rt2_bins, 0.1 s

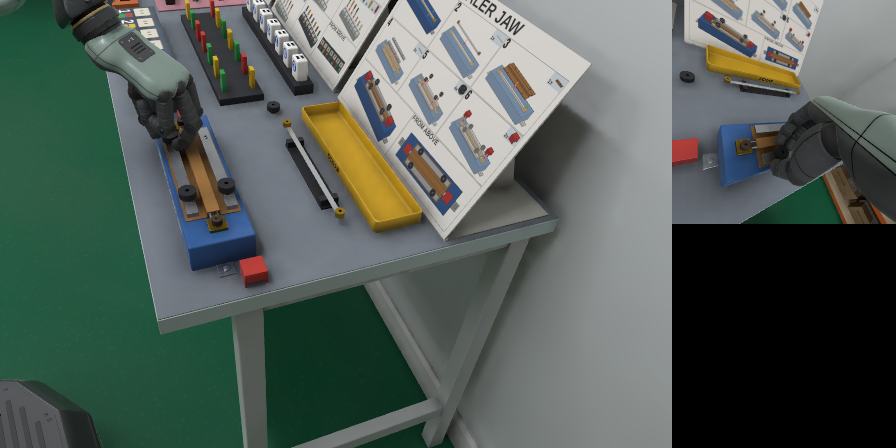R 550 36 874, 1 0 -100, 62 -79 0, 25, tips 20 34 148, 30 79 150, 8 79 150, -13 49 79. Base. Camera 375 -690 1361, 42 61 -68, 86 -51 7

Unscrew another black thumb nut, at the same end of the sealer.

0 128 128 128 128 128 96 198 128 128 128 128 128 128 128 128 128 128 128 128 128 128 128
